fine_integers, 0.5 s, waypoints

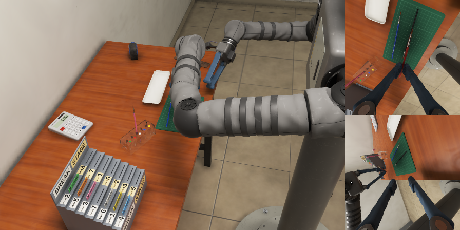R 435 -226 71, 29 82 -50, -17 -47 -86, 36. L 508 -37 84, 13 10 -99, -97 -20 -15, 3. Camera 261 891 960, 21 -70 -68, -97 -24 -5
43534,-22608,7119,-20744,3537,-2037,3604,50833,-3697,8406,-23117,18738,-586,320

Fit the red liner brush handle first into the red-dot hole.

43474,-22680,7119,-20756,3422,-1945,3604,55426,4270,11606,-26765,15874,-8669,0
